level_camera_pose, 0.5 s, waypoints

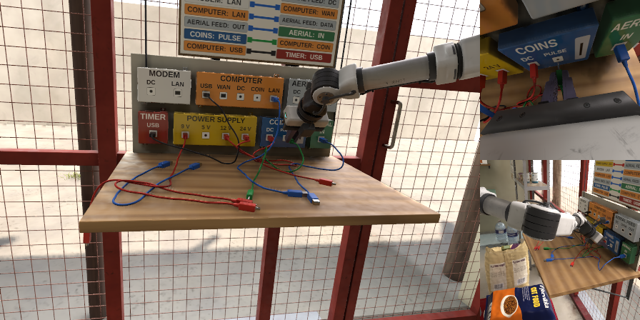R 161 157 871, -16 68 72, 98 1 21, 11. Base. Camera 231, 2 26 97, 100 -7 0
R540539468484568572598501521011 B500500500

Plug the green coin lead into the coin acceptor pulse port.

R539539473484568572598501521000
